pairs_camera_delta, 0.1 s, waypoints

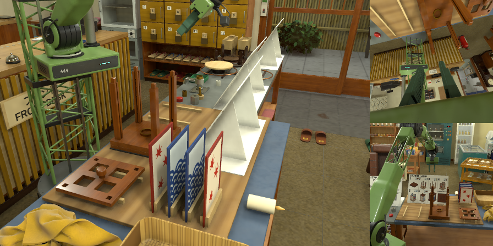R -11 -288 1006, -64 57 51, -32 41 -86, 34. Base. Camera 566, 1 -90 -43

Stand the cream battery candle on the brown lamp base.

position x=+1 y=+1 z=+0 rotation rx=+0.3 ry=+0.1 rz=+0.0 | base forward=+29 left=-56 turn_left=+6.4
